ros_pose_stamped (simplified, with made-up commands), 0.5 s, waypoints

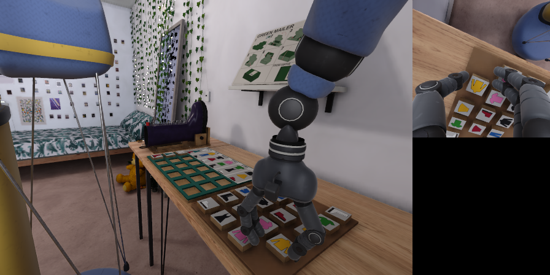R 310 -582 799, 0 -1 -100, -17 99 -1, 51, tips 0 -38 176, 15 36 178, -15 36 178. Camera -17 -719 1083, 66 71 -23, 74 -68 4
pose: {position: {x: 0.3097, y: -0.5818, z: 0.7989}, orientation: {x: -0.083, y: 0.997, z: -0.003, w: 0.001}}
gripper: {position: 0.0512}
thumb: {thumb_x: 0.0000, thumb_y: -0.0378, thumb_z: 0.1760}
index: {index_x: 0.0152, index_y: 0.0359, index_z: 0.1776}
middle: {middle_x: -0.0152, middle_y: 0.0359, middle_z: 0.1777}

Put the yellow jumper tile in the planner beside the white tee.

pose: {position: {x: 0.3418, y: -0.5829, z: 0.7993}, orientation: {x: -0.381, y: 0.925, z: -0.004, w: 0.003}}
gripper: {position: 0.0502}
thumb: {thumb_x: 0.0000, thumb_y: -0.0379, thumb_z: 0.1760}
index: {index_x: 0.0152, index_y: 0.0361, index_z: 0.1777}
middle: {middle_x: -0.0152, middle_y: 0.0362, middle_z: 0.1778}
